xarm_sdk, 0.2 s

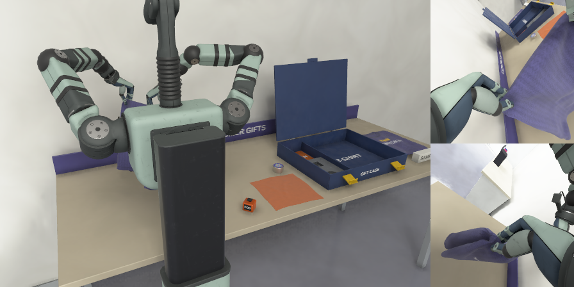R 369 -30 419, 0 2 -100, 35 94 2, 2, tips 12 26 105, 18 41 105, 5 41 105, -11 40 103. L 559 39 419, 0 -3 -100, -36 93 -2, 3, tips 12 -26 105, 18 -42 105, 2 -41 106, -11 -39 102. Base. Camera -845 265 813, 84 -38 -40, -42 -91 -1
right.set_servo_cartesian([369.3, -30.2, 418.7, 179.0, -0.5, 159.5])
right.set_gripper_position(24)
right.move_thumb(11.8, 26.2, 105.3)
right.move_index(17.7, 41.4, 105.3)
right.move_middle(4.5, 40.8, 105.2)
right.move_ring(-11.3, 40.1, 103.2)
left.set_servo_cartesian([559.4, 39.2, 418.9, -178.6, -0.4, -158.7])
left.set_gripper_position(27)
left.move_thumb(12.2, -26.0, 104.5)
left.move_index(17.8, -41.5, 105.3)
left.move_middle(1.6, -40.7, 105.5)
left.move_ring(-10.6, -39.0, 102.3)
base.move(0.0, 0.0, 0.0)

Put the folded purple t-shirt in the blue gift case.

right.set_servo_cartesian([380.5, -41.0, 427.1, 178.8, -0.1, 159.6])
right.set_gripper_position(0)
right.move_thumb(16.3, 60.3, 89.3)
right.move_index(15.5, 23.2, 96.2)
right.move_middle(4.0, 32.5, 100.6)
right.move_ring(-10.8, 38.7, 102.5)
left.set_servo_cartesian([560.4, 48.7, 428.2, -178.0, -0.1, -153.2])
left.set_gripper_position(0)
left.move_thumb(16.8, -56.9, 90.3)
left.move_index(15.3, -22.3, 95.2)
left.move_middle(4.7, -30.6, 100.4)
left.move_ring(-10.3, -38.4, 101.8)
base.move(0.1, -0.2, 0.0)
